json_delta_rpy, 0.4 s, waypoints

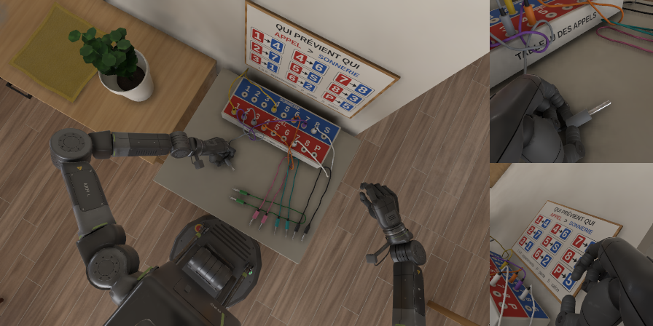R 611 -172 197, 34 72 -60, 25 55 80, 10, tips 17 29 106, 18 65 108, 6 43 74, -10 41 66, -21 39 60. L 428 232 -5, -13 -48 -87, -97 26 -1, 0, tips 19 -36 105, 19 -57 106, 7 -43 69, -10 -40 61, -21 -39 55. Base. Camera 339 72 1050, 12 10 -99, 64 -77 0

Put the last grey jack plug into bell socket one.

{"right": {"position": {"x": 0.6, "y": 0.3, "z": -0.4}, "thumb": {"thumb_x": 0.0, "thumb_y": -0.1, "thumb_z": -0.1}, "index": {"index_x": -0.8, "index_y": -0.2, "index_z": -0.1}, "middle": {"middle_x": -0.1, "middle_y": 0.1, "middle_z": 0.2}, "ring": {"ring_x": 0.0, "ring_y": 0.3, "ring_z": -0.3}, "little": {"little_x": -0.5, "little_y": 0.0, "little_z": -0.5}}, "left": {"position": {"x": 0.7, "y": 1.5, "z": 5.2}, "rotation": {"roll": 2.2, "pitch": -0.3, "yaw": -1.8}, "thumb": {"thumb_x": 2.0, "thumb_y": -22.6, "thumb_z": -14.2}, "index": {"index_x": 4.8, "index_y": 20.7, "index_z": -13.6}, "middle": {"middle_x": 0.0, "middle_y": 0.0, "middle_z": -3.9}, "ring": {"ring_x": 0.0, "ring_y": -1.0, "ring_z": -3.8}, "little": {"little_x": -0.4, "little_y": -1.3, "little_z": -3.0}}, "base": {"forward": 0.1, "left": -0.1, "turn_left": 0.0}}
